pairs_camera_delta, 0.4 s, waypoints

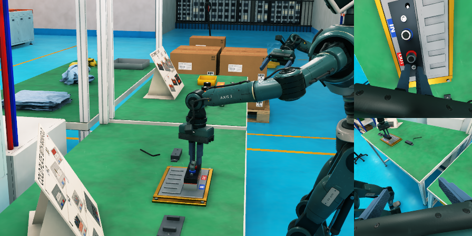R 453 -231 2266, -57 70 -43, -73 -19 66, 110. L 63 142 1614, -1 96 26, -85 -15 51, 14. Base. Camera 626, 2 -97 -26

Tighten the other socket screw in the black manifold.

R: position x=+0 y=-1 z=+0 rotation rx=-0.1 ry=+0.0 rz=+0.0 | L: position x=-6 y=+0 z=+0 rotation rx=+0.3 ry=-54.6 rz=-15.1 | base forward=+0 left=+1 turn_left=+0.0
